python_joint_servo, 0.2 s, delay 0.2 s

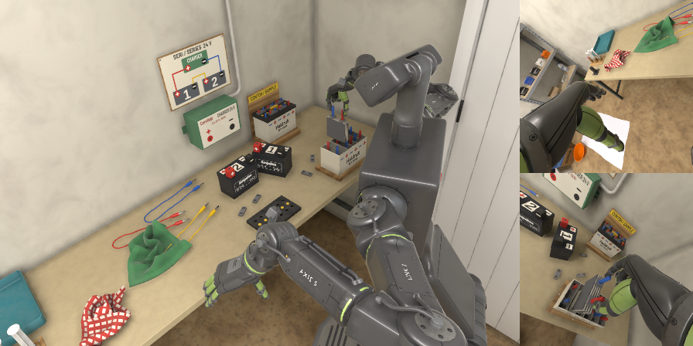R joints 125 115 -100 130 70 -88 38, 305 -485 291, 0 0 -100, 91 -42 0, 36, tips 16 10 124, 16 77 126, 6 45 63, -10 43 56, -22 42 51. L joints 60 118 -49 142 81 -64 52, 297 399 305, -1 1 -100, -96 -29 1, 96, tips 15 12 123, 21 -106 124, 4 -106 125, -13 -107 122, -28 -104 102. Torso joints 447. Base. Camera -21 816 1040, 37 -70 -61, -91 -40 -10
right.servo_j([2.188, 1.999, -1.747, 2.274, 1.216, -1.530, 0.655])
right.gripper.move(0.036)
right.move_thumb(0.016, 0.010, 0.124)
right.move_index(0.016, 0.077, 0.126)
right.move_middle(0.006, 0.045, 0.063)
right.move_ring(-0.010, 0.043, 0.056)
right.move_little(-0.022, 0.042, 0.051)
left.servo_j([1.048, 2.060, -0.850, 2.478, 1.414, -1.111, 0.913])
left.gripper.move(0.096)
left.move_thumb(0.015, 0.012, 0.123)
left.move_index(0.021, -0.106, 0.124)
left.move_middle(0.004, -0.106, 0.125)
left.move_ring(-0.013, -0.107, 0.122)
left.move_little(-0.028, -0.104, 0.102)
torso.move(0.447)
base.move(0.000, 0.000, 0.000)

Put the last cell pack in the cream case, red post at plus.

right.servo_j([2.160, 2.039, -1.808, 2.290, 1.168, -1.456, 0.648])
right.gripper.move(0.020)
right.move_thumb(0.016, 0.036, 0.120)
right.move_index(0.018, 0.051, 0.119)
right.move_ring(-0.010, 0.042, 0.056)
right.move_little(-0.021, 0.041, 0.052)
left.servo_j([1.049, 2.062, -0.851, 2.478, 1.414, -1.109, 0.913])
